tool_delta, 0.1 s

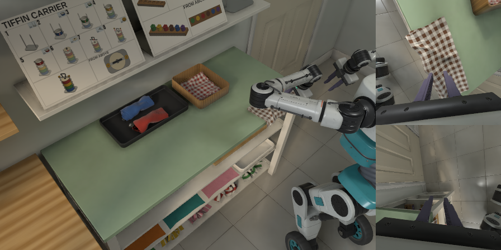R 742 1121 1307, -17 92 35, 38 39 -84, 34. L 494 1119 1188, -16 93 34, -41 -37 83, 34. Base. Camera 1942, 0 74 67, 100 0 0

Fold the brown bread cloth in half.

R495502501506499499503 L497507497502502490500
